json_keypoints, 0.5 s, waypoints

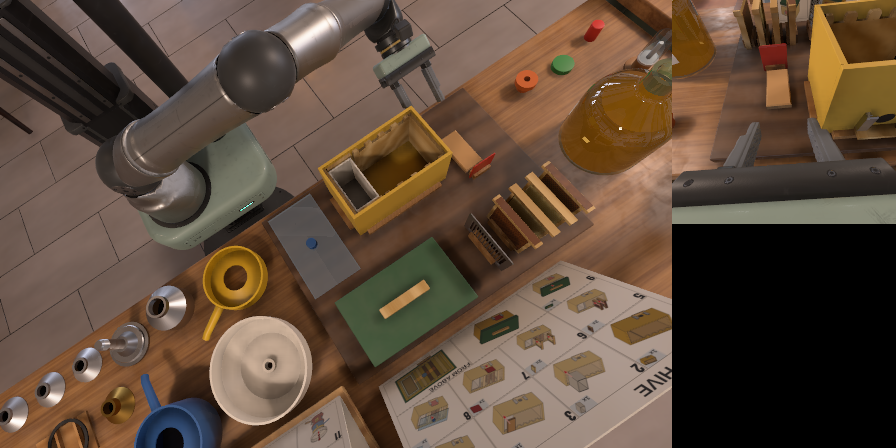R 224 559 68, 82 1 -57, 1 -100 0, 55. Base. Camera 568 255 768, -32 1 -95, 53 83 -16
{"arm": {"points": [125.4, 558.7, 136.6, 223.4, 597.0, 67.8, 224.0, 521.9, 67.8]}, "base": [0.0, 0.0, 0.000]}

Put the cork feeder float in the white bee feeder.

{"arm": {"points": [161.7, 578.2, 145.8, 263.7, 608.0, 77.8, 256.5, 530.3, 77.7]}, "base": [0.0, 0.1, 0.000]}
